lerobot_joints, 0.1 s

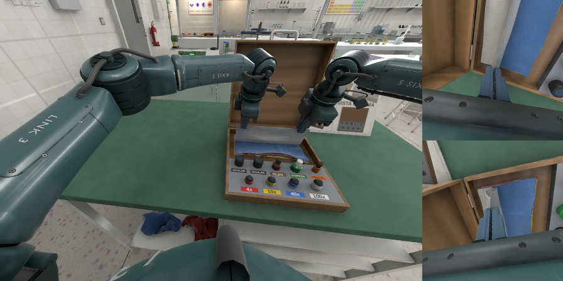R joints 113 48 -108 92 -84 79 -48, 544 -264 899, 24 0 -97, -97 0 -24, 2. L joints 105 -3 -98 62 -86 84 153, 550 -67 899, 25 1 -97, -97 3 -25, 2. Torso joints 245. Base. Head 6 40. Camera 114 8 1182, 76 7 -64, 10 -100 0
{"right_j1.pos": 113.2, "right_j2.pos": 48.2, "right_j3.pos": -108.2, "right_j4.pos": 91.9, "right_j5.pos": -84.2, "right_j6.pos": 78.6, "right_j7.pos": -47.9, "right_grip.pos": 2, "left_j1.pos": 105.1, "left_j2.pos": -3.4, "left_j3.pos": -98.0, "left_j4.pos": 61.5, "left_j5.pos": -85.8, "left_j6.pos": 83.9, "left_j7.pos": 153.0, "left_grip.pos": 2, "t1.pos": 245.0, "forward.pos": 0.0, "left.pos": 0.0, "turn_left.pos": 0.0, "pan.pos": 5.6, "tilt.pos": 40.1}

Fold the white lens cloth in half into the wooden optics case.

{"right_j1.pos": 112.8, "right_j2.pos": 49.2, "right_j3.pos": -108.5, "right_j4.pos": 93.9, "right_j5.pos": -84.7, "right_j6.pos": 78.3, "right_j7.pos": -47.0, "right_grip.pos": 0, "left_j1.pos": 104.6, "left_j2.pos": -2.5, "left_j3.pos": -98.3, "left_j4.pos": 64.1, "left_j5.pos": -86.0, "left_j6.pos": 83.5, "left_j7.pos": 154.7, "left_grip.pos": 4, "t1.pos": 244.9, "forward.pos": 0.0, "left.pos": 0.1, "turn_left.pos": 0.0, "pan.pos": 5.7, "tilt.pos": 40.1}
